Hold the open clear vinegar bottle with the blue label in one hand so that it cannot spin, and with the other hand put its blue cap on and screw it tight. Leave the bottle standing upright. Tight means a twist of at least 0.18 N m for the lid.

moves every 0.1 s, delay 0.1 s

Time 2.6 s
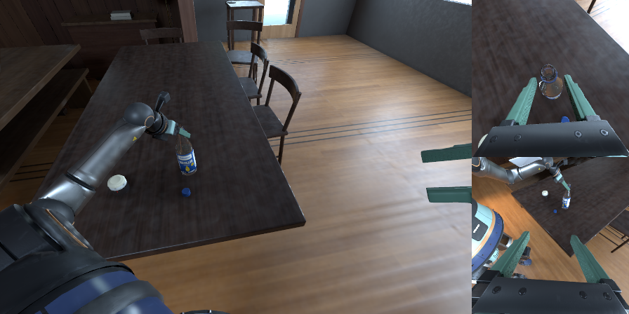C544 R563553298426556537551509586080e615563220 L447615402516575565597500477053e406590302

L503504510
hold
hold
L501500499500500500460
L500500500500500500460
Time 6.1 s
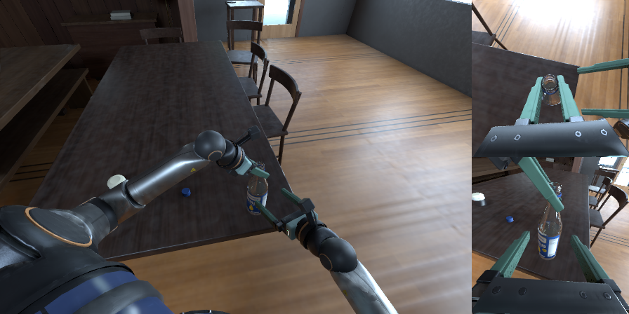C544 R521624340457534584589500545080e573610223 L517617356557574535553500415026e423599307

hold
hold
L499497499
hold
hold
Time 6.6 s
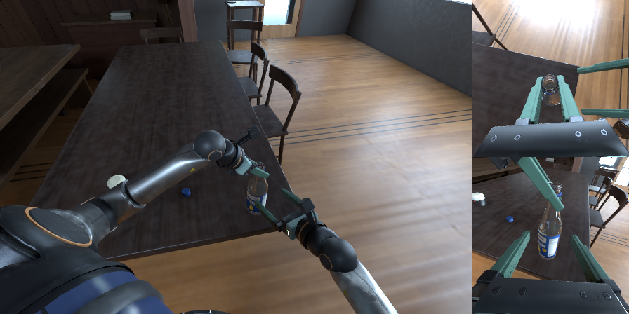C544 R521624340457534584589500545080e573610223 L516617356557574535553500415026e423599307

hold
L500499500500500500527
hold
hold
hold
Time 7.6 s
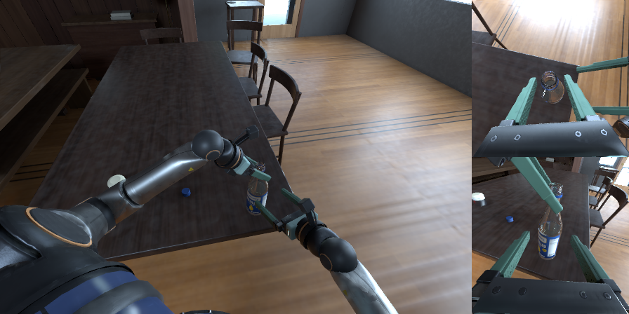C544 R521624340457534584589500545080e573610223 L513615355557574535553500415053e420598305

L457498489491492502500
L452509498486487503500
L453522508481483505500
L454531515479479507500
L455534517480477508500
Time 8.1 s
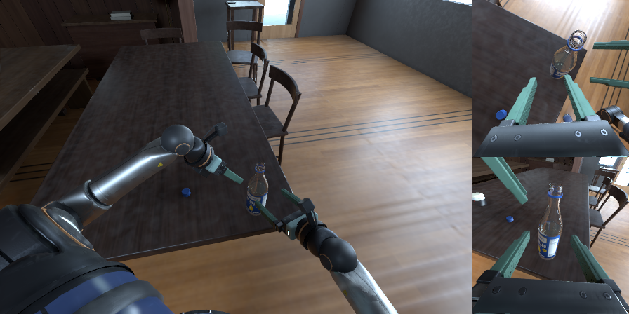C544 R521625340457534584589500545080e574610223 L490622355543586527573484434053e408593301

L455533517481476509500
L456532517483476510500
L456532518484476511500e507501507
L457531517485476511500e510502508
L459530516487475511500
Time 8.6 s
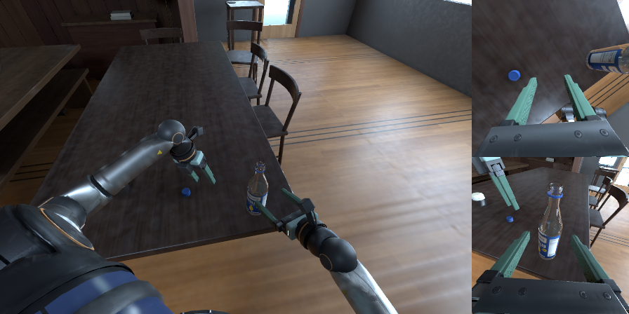C544 R521624340457534584589500545080e573610223 L465640365518598511597484480053e410593304

L463526515490475511500
L469522512492477510500
L474518510494482508500
L483511507497490506500
L492504503499496503500
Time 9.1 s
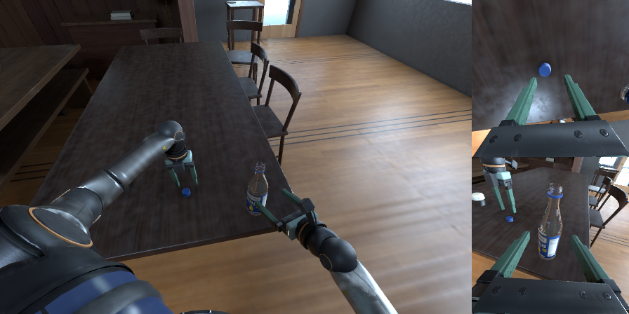C544 R521625340457534584589500545080e574610223 L449651371501600500598499518053e415593308

hold
L500500500
hold
Re503498501
R501500500e510494504
Re515491506
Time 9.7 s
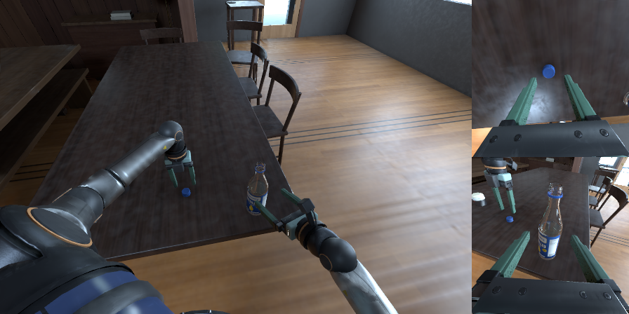C544 R521625340457534584589500546080e575609224 L449651371500600500598500518053e415593308

R501499501e516489507
R499503503e511491508 L499502500
R496511507e502494510 L499508500
R493519513e493496514 L499513500
R491524520e486497519 L499516500
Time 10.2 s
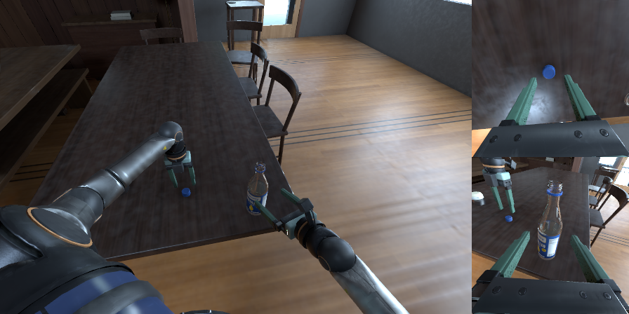C544 R520628342457534584589500546080e578605229 L448653371500600500598500518053e416593308

R489526524e482496524 L498517500
R488522525e480493527 L499516500
R487516525500501499500e479490528 L499514500
R488511523e481488526 L500512500
R490507521e483487524 L500510500
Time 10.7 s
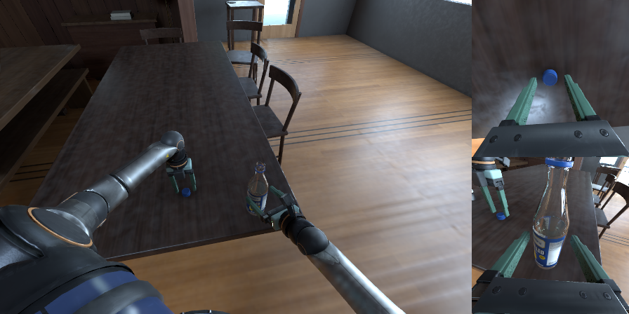C544 R513639355458534584589500545080e568600244 L448661371500600500598500518053e417595307

R493504516500500500500 L500507500
R496502511 L500505500
R498501505
hold
hold
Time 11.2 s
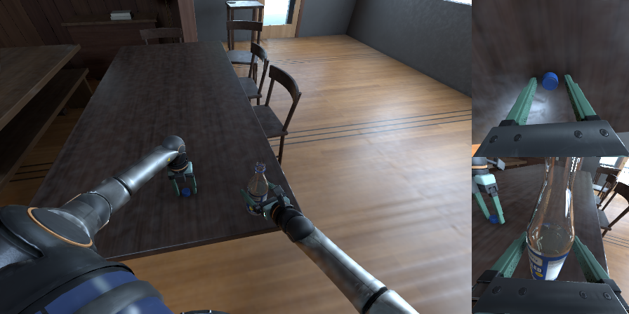C544 R510641361457534584589500545080e564596250 L448664371500600500598500518053e418596307

R500500500500500500460 L500499500500499500460
R500500500500500500460 L500500500500499500460
R500500500500500500460 L500500500500500500460
R501500500500500500460 L500500500500500500460
R501500500500500500490
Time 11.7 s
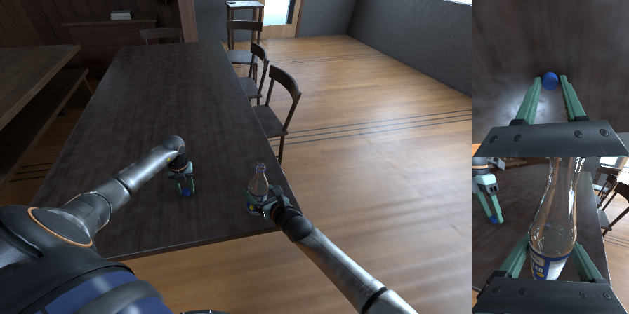C544 R510641361457534584589500545066e564596250 L448664371500600500598500519031e418596307

R501500500500500500490
R501500500500500500490
hold
hold
hold
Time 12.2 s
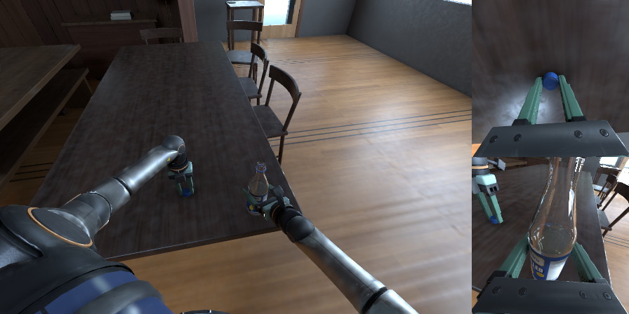C544 R510641361457534584589500546066e564596250 L448664371500600500598500519031e418596307

hold
L501487500500496500500
L503473499500491500500
L512463497500487500500e499498502
L522459494500484500500e506499505
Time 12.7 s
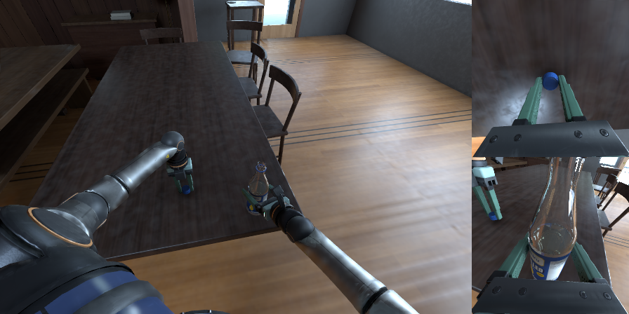C544 R510641361457534584589500546066e564596250 L449656371500600500596500527031e417595307

L531458492500483501500e506493511
L536460491499483500500e505486518
L537462491499483500500e507483521
L537462491499483500500e510482521
L538461490499482500500e513480522
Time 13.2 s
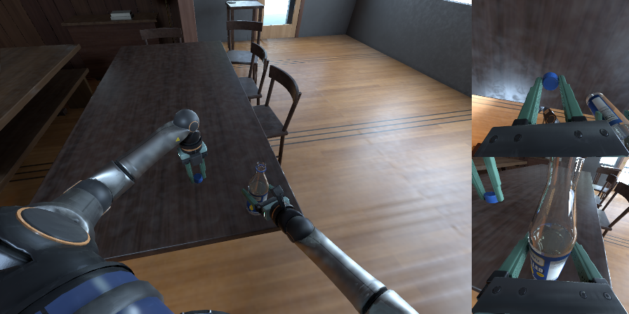C544 R510641361457534584589500545066e564596250 L467635367500600501583500556030e421588316

L537461490499482500500e516480522
L537462490500483500500e519479522
L538462490500483500500e522478522
L537462491499483500500e524476521
L537462491499483500500e526474519
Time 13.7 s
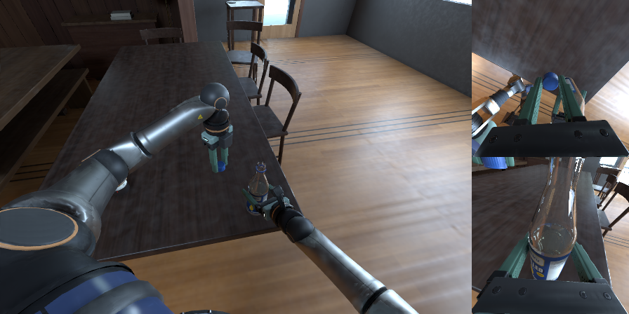C544 R510641361457534584589500545066e564596250 L487614361499600501560500580030e432576328

L537464491500482500500e527472517
L537467491500482500500e527471515
L534481491500483500500e524477510
L531496492500484500500e521484506
L526505493500486499500e515491503
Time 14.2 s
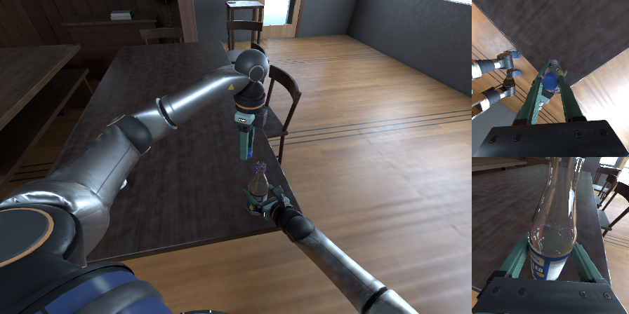C544 R510641361457534584589500545066e564596250 L507599356499600500531500595030e446563335

L519508495500490499500e510494502
L510506498500495499500e504496501
L503503499500498500500
hold
hold
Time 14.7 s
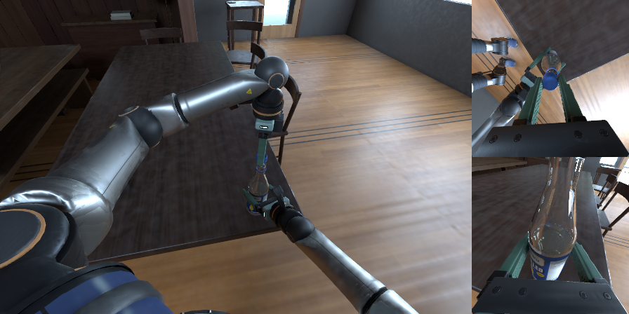C544 R510641361457534584589500545066e564596250 L513601355500600500519500598030e448561335

hold
hold
hold
L500500501
hold
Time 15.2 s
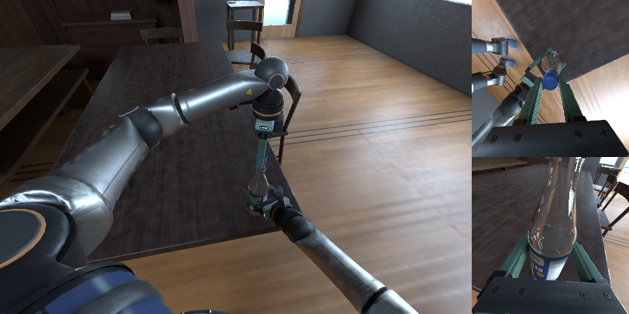C544 R510641361457534584589500545066e564596250 L513601355500600500519500598030e448561335

hold
hold
L502504501
L504507501
L503509501
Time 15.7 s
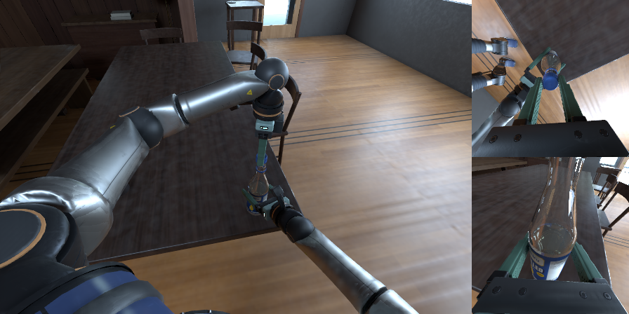C544 R510641361457534584589500545066e564596250 L514603355500600500519500598030e449562335

L502509501
L500508501
L500506500
L500504500
L500504500
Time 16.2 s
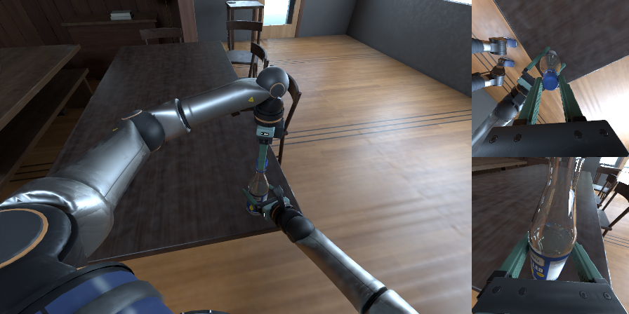C544 R510641361457534584589500545066e564596250 L515607355500600500519500598030e449563335

L500503500
hold
hold
L500503500500500500505
L500505500
L500505500
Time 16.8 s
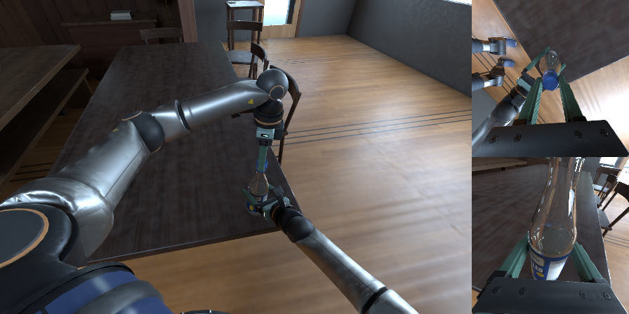C544 R510641361457534584589500545066e564596250 L514608355500600500519500598031e449564335

L500504500500502500500
L501503500500514500500
L501502500500527499500
L501502500500540499500
L501502500500549499500
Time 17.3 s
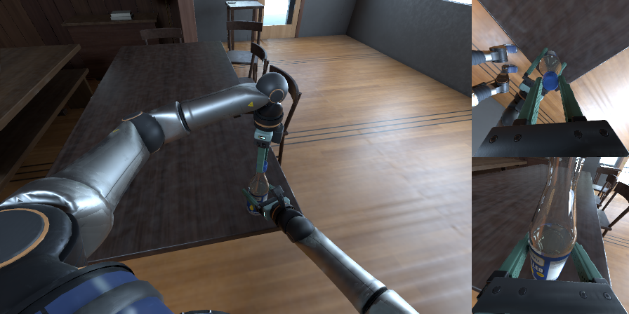C544 R510641361457534584589500545066e564596250 L514609355500600500545500589031e448564335

L501502501500553500500
L501502501500555499500
L501502501500554499500
L501502500500555499500
L502502500500555499500
